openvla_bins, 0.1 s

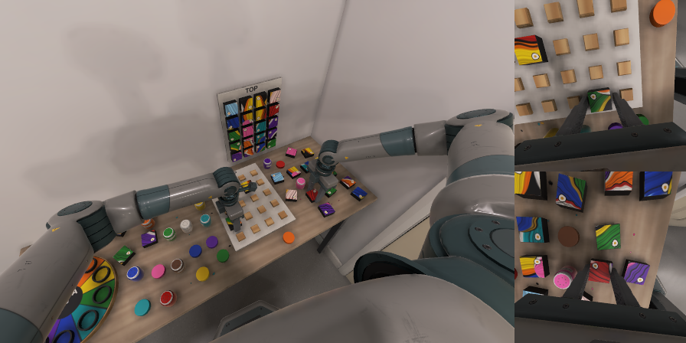R 251 102 884, -1 64 77, 41 70 -58, 49. L -94 197 791, 0 64 77, 47 67 -57, 60. Base. Camera 1585, 0 -64 -77

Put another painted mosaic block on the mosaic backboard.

127 123 123 128 128 128 78 128 125 124 128 128 128 120 128 128 128
